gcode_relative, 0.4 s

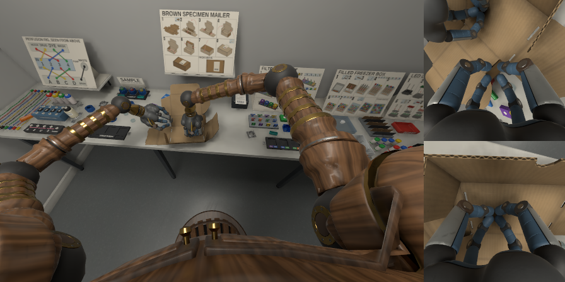R 690 28 15, 0 0 -100, 74 68 0, 10, tips 0 -14 173, 15 0 173, 0 15 173, -15 0 173. L 756 187 87, 28 -55 -79, -88 17 -44, 27, tips 0 23 178, 22 0 178, 0 -24 178, -22 0 179. Base. Head -8 56. Camera 107 -8 763, 56 -8 -83, -14 -99 0

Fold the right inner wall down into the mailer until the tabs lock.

T1 G91 G1 X-0.3 Y0.0 Z0.2 A0.0 B0.0 C0.0 S29.5
T2 G91 G1 X-23.6 Y20.8 Z28.9 A-5.8 B-2.2 C-4.7 S44.0
T2 M100 (thumb) 0.0 6.9 1.0
T2 M100 (index) 7.5 0.0 0.9
T2 M100 (middle) 0.0 -4.2 1.0
T2 M100 (ring) -7.4 0.0 0.9
